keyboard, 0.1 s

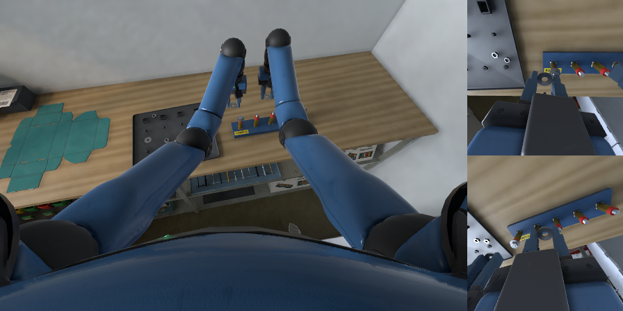R 142 586 603, 0 100 0, 100 0 2, 31. L -2 587 557, 0 100 0, 100 0 1, 31. Base. Camera 756, 0 88 47, 100 0 0

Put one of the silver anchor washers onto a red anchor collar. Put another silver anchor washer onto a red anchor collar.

R> x30 L> x31 B 0 -8 -1.9
